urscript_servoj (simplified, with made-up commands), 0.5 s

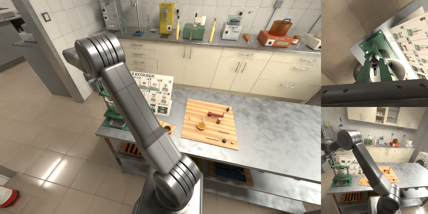R joints -59 51 48 0 81 -2, 457 524 276, 0 0 -100, 87 -49 0, 20. Torso joints 538. Base. Head 13 45. Camera -90 22 762, 69 16 -71, 23 -97 0
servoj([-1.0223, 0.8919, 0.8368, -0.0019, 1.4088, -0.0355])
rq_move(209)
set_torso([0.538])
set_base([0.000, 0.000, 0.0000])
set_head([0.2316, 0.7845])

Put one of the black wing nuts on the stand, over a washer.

servoj([-1.0224, 0.8998, 0.8533, -0.0019, 1.3851, -0.0310])
rq_move(255)
set_base([0.000, 0.000, 0.0004])
